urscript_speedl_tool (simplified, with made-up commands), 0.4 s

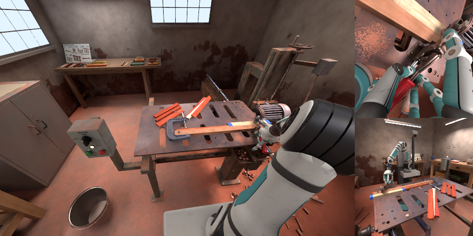R 526 582 514, 15 85 50, 93 4 -36, 8, tips 0 -8 144, 94 -31 143, -1 10 145, -10 15 145, -92 -30 144. Base. Head -7 40. Camera 630, 0 64 77, 100 0 0

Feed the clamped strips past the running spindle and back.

speedl(in_tool([0.104, -0.066, 0.070, 0.00, 0.00, 0.00]), a=5)
rq_move(244)
set_thumb([0.000, 0.000, 0.000])
set_index([-0.003, 0.002, 0.001])
set_middle([0.000, 0.000, 0.000])
set_ring([0.000, 0.000, 0.000])
set_little([0.000, 0.000, 0.000])
set_base([0.001, 0.000, 0.003])
set_head([0.00, 0.00])
